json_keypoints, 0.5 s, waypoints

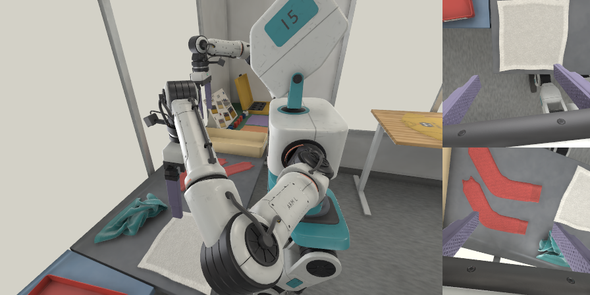R 419 -137 403, 0 0 -100, 0 100 0, 128. L 350 298 321, 9 0 -100, 0 -100 0, 128. Base. Camera 156 678 676, 21 -85 -47, -98 -21 -6
{"right": {"points": [419.0, -137.6, 523.0, 419.1, -211.3, 402.8, 419.0, -63.3, 403.2]}, "left": {"points": [339.1, 298.4, 440.4, 350.2, 224.3, 321.0, 350.7, 372.3, 320.9]}, "base": [0.0, 0.0, 0.000]}

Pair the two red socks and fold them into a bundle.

{"right": {"points": [419.1, -135.6, 523.0, 419.2, -209.6, 403.0, 419.2, -61.6, 403.0]}, "left": {"points": [337.6, 300.8, 441.0, 349.0, 226.5, 321.7, 349.5, 374.5, 321.4]}, "base": [6.8, 0.1, -0.089]}
